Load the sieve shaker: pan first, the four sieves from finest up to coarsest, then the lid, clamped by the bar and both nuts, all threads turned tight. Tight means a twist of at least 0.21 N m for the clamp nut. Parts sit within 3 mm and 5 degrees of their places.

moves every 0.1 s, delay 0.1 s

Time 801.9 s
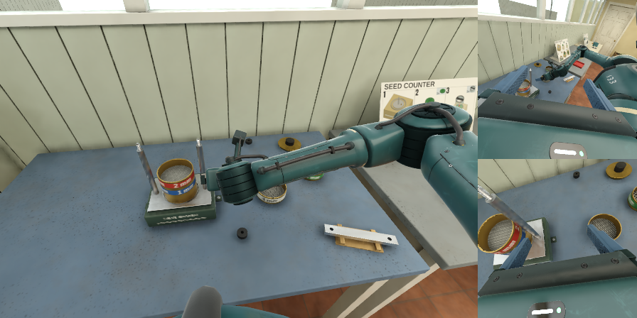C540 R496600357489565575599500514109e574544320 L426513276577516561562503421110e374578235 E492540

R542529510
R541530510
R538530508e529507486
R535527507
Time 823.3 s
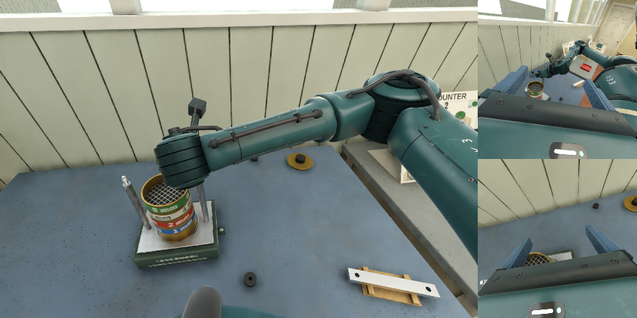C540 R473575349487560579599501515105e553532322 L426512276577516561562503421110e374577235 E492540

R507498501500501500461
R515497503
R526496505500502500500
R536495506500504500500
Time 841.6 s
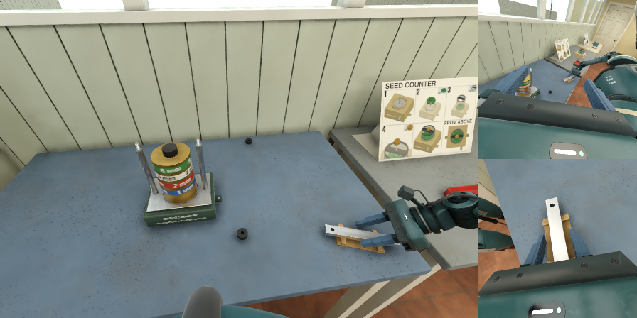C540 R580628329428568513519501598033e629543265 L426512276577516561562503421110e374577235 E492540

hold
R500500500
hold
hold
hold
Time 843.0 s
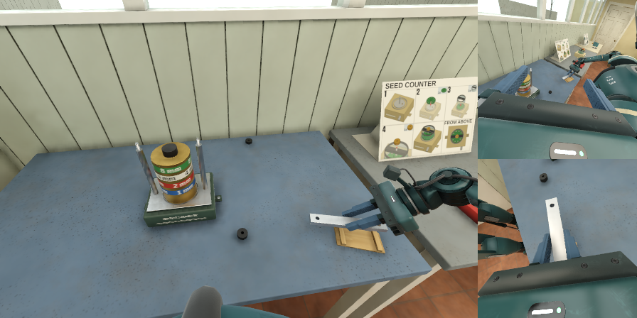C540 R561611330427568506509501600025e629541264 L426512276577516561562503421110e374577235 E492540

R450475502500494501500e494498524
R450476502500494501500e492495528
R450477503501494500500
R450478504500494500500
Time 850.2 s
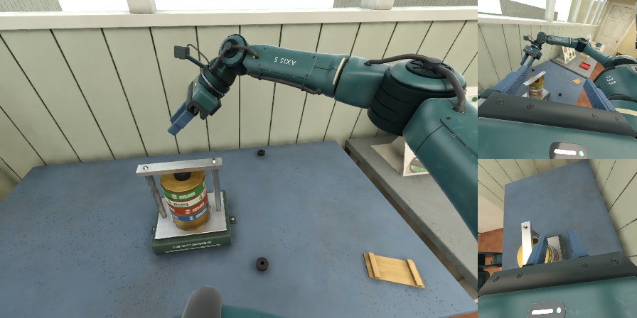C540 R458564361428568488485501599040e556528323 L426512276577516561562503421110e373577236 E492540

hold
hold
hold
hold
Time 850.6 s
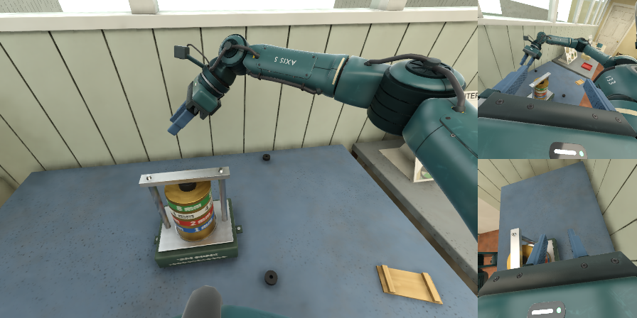C540 R458563362428568488485501599040e557528322 L426512276577516561562503421110e373577235 E492540

hold
hold
hold
hold
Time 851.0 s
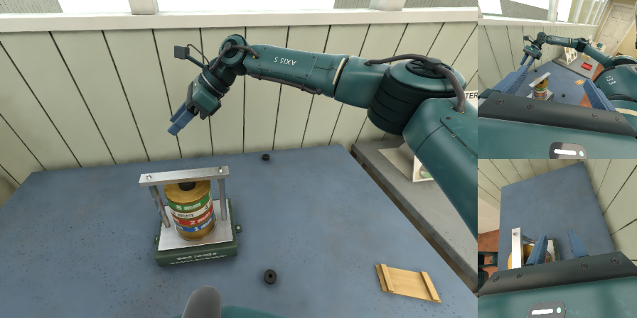C540 R458563362428568488485501599040e557528322 L426512276577516561562503421110e374577235 E492540

hold
R506501503500503500515
R513503505500506500500
R521506507500509499500
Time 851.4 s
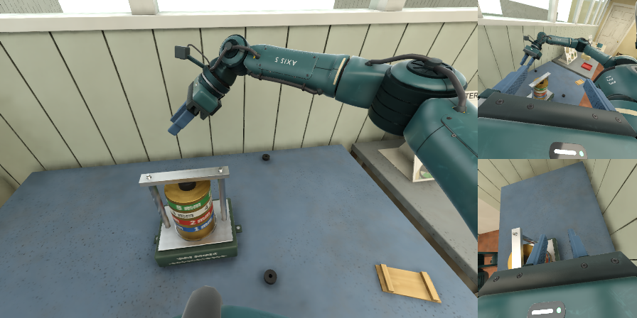C540 R460564362428568491488501599049e561528322 L426512276577516561562503421110e374577235 E492540

R527508508500513498500
R532511509501516497500
R535513509501518497500
R536515510501519497500
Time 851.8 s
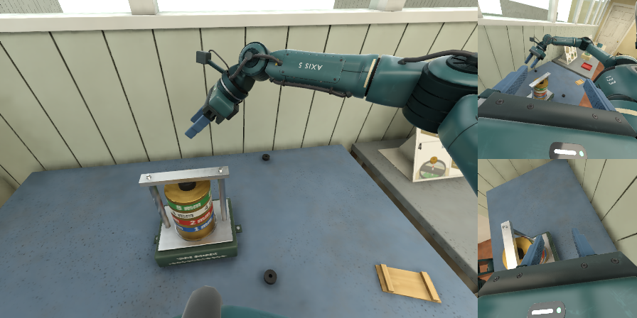C540 R474569367430571509512500599055e574524319 L426512276577516561562503421110e374577235 E492540

R536517512502519497500
R535518514502518498500
R534519515502518498500e515484490
R534521517503519498500
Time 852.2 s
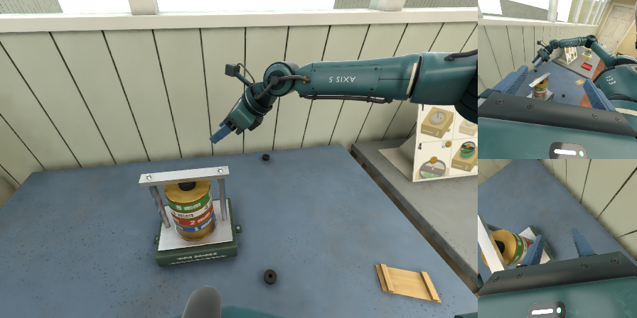C540 R488575372437573527536496593055e583519314 L426512276577516561562503421110e374577235 E492540

R533523519504519499500e506489494
R532525520503519500500e506500497
R530525521503519501500e508513500
R527526522503518502500e511528502
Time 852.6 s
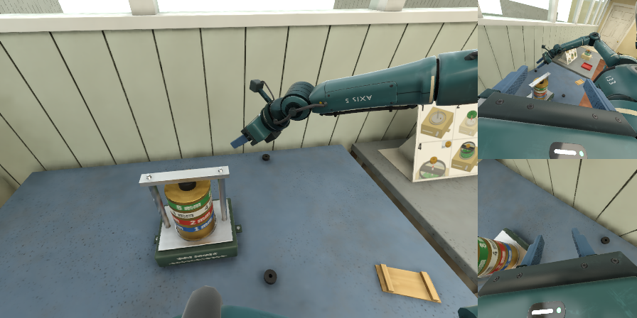C540 R503587381450571550564491577055e587518313 L426512276577516561562503421110e374577235 E492540

R526528523504518502500e510535503
R525529525504519502500e506535503
R523528525504519503500e502535503
R521530524504518504500e500535503
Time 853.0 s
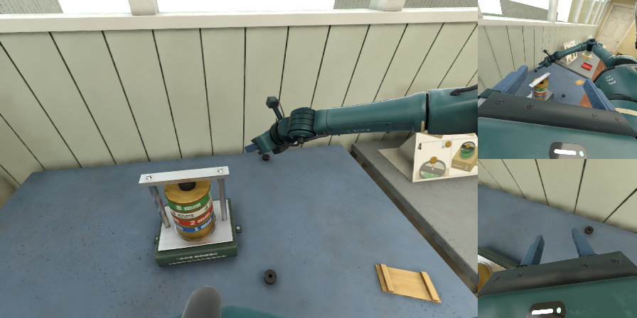C540 R513598390462567564580490559055e590534314 L426512276577516561562503421110e374577235 E492540

R520531524504518505500e497535501
R519530523503519505500
R517529522503518505500
R514528519502516505500
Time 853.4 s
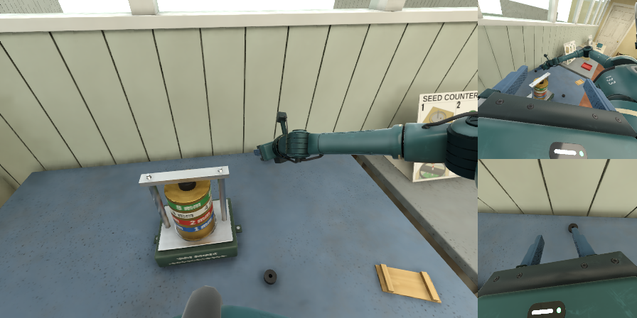C540 R522612400477562575594494534055e586549315 L426512276577516561562503421110e374577235 E492540

R512524516502514504500
R508517512502511503500
R505511507501507502500
R503505503500503501500
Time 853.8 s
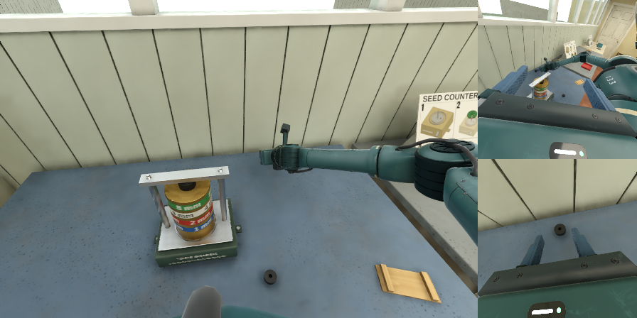C540 R527621406488559580599499515055e582557315 L426512276577516561562503421110e374577235 E492540

hold
hold
hold
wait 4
R499503503
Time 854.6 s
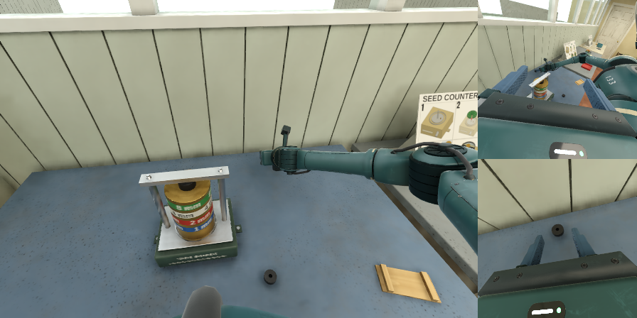C540 R527622407489559580599500514055e582557315 L426512276577516561562503421110e374577235 E492540

R498507506
R497511509e487506503
R498514512e484506503
R498514513e482507504
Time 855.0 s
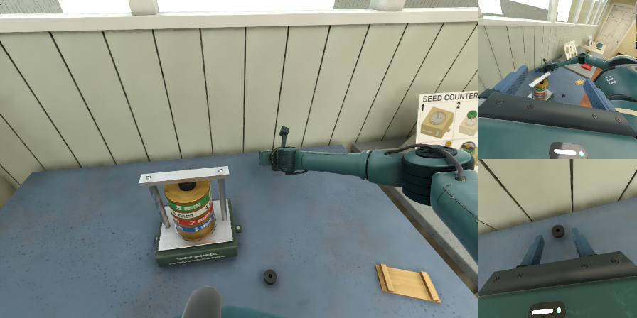C540 R526626410489559580599500514055e576560316 L426512276577516561562503421110e374577235 E492540

R498512513501500500500e482508503
R498509511
R499506507
R500503503
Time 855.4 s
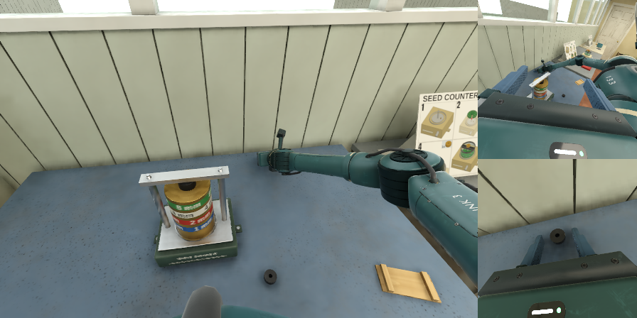C540 R526630415489558580599500514055e570562317 L426512276577516561562503421110e374577235 E492540

R500501501
hold
hold
R500500500500500500460
hold
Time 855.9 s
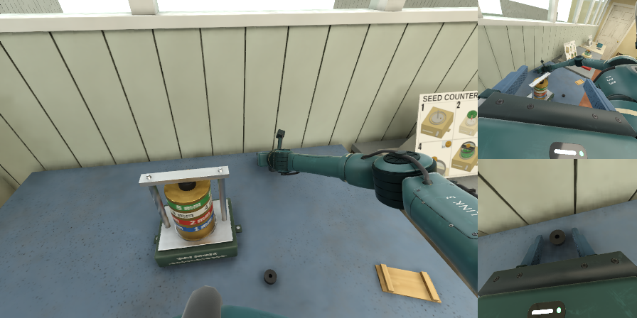C540 R526631416489558580599500514053e569563317 L426512276577516561562503421110e374577235 E492540

hold
hold
hold
hold
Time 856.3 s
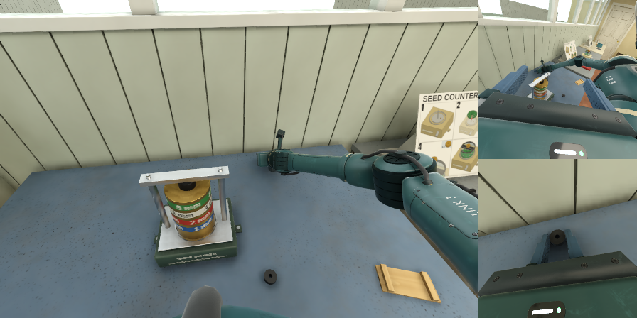C540 R526631416489558580599500514029e569563317 L426512276577516561562503421110e374577235 E492540

hold
hold
R500494500
R501489499
R504485497
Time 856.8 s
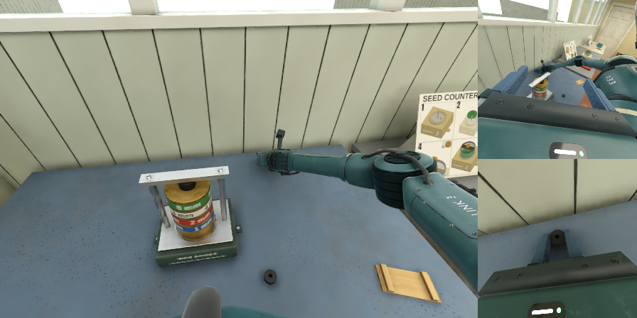C540 R526629415489558580599500514028e571561317 L426512276577516561562503421110e374577235 E492540

R508483494
R516476491
R522472487
R526469484e537476490
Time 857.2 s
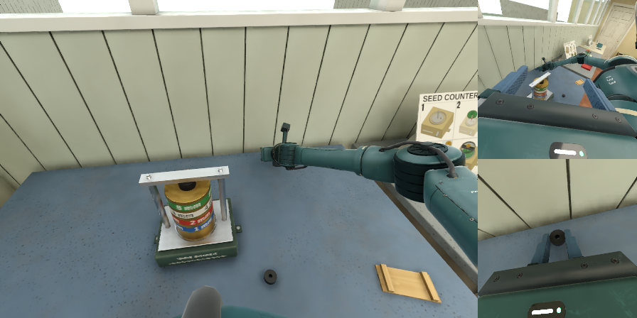C540 R532619412489558581599500514028e583555315 L426512276577516561562503421110e374577235 E492540

R527469482
R524472484499500500500
R520477487
R514484490
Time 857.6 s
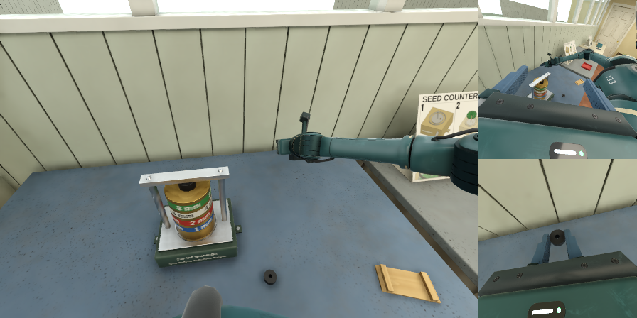C540 R542607405489559580599500514028e596546310 L426512276577516561562503421110e374577235 E492540

R509490494
R504495498
R501498500
hold
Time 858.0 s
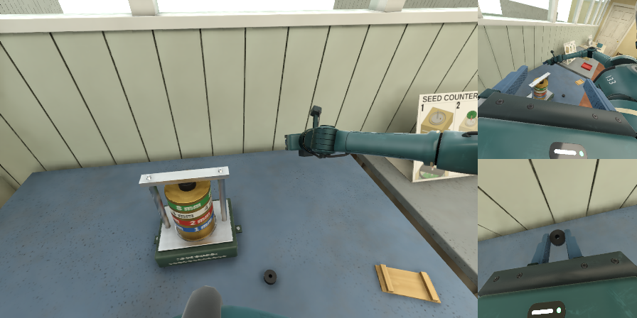C540 R545603403489559580599500514028e599545308 L426512276577516561562503421110e374577235 E492540

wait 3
B497503500
B492509500
B487516500
B483522500
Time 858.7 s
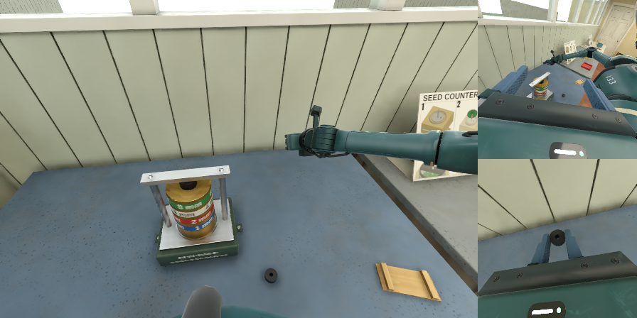C540 R545604403489559580599500514028e598545306 L426512276577516561562503421110e373577234 E492540

B480526500
B476530500
B474533500
B473534500
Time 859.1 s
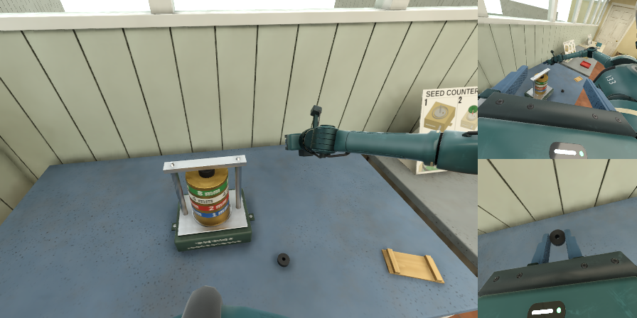C540 R545604403489559580599500514028e597545306 L426512276577516561562503421110e372577233 E492540

B473534500
B474533500
B476530500
B480526500
